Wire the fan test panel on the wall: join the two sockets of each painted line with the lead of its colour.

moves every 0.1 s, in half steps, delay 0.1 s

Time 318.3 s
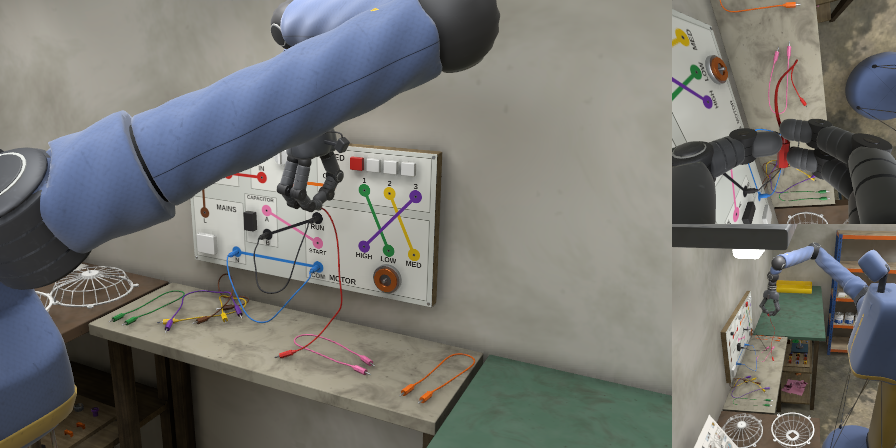C517 R487587574499599511426507433000t500487659i515505660m485514660e533499467

R490394504506594508500m500490496e474440486
R490396504506592506500t500512492i500491494m500490495e464426485
R490406504506584504500t500513492i500490494e454414483
R492420504506572502500m500489495e444406477
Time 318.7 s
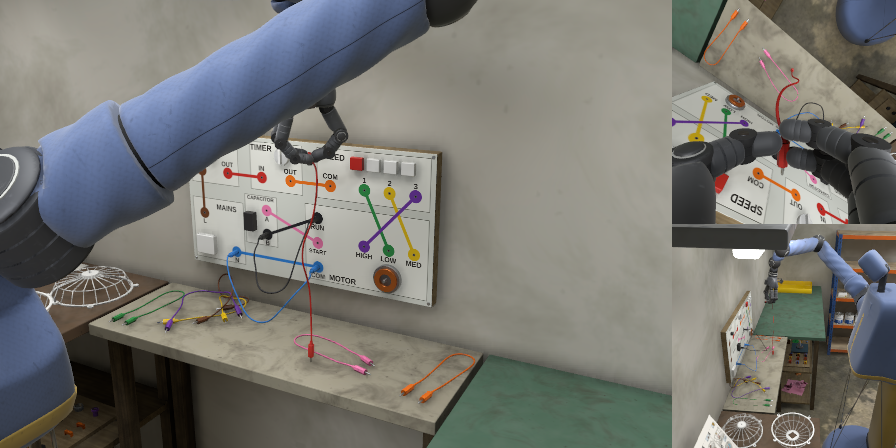C517 R486564575504599515400504499000t500486659i515505660m485514660e527485464

R494438502506554500500t500514492e446416479
R494454500504538498500t500514491i500489493m500488494e458438483
R496474500502522500500t500515490e476468492
R498490500i500488493m500487493e494492496
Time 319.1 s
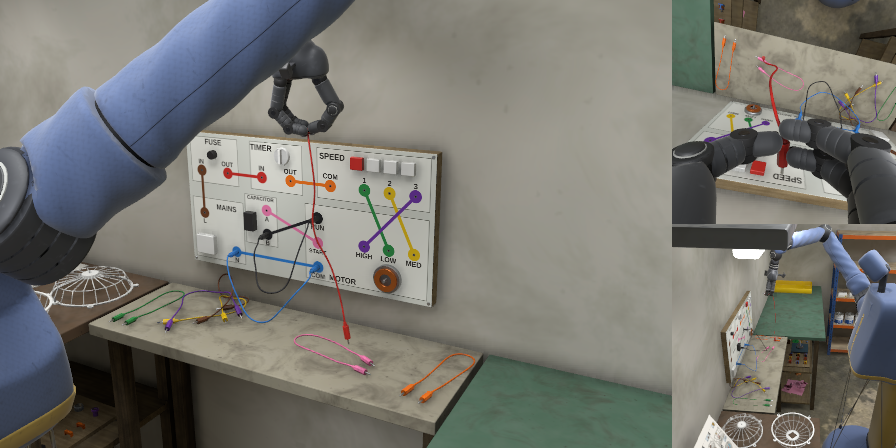C517 R485552575509598516407503536000t500487659i515504660m485513660e515467460

Rt500516490
hold
Rt500517489i500487492m500486493
hold
